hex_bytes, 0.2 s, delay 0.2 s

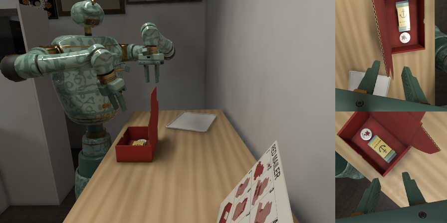R -198 232 861, 20 95 25, 78 0 -63, 40. L -78 157 1057, -1 100 0, -90 -1 43, 40. Base. Camera 490, -1 29 96, 100 3 0

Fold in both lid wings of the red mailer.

800800800800800800A2A7E97D480180D7EF838A30800800800
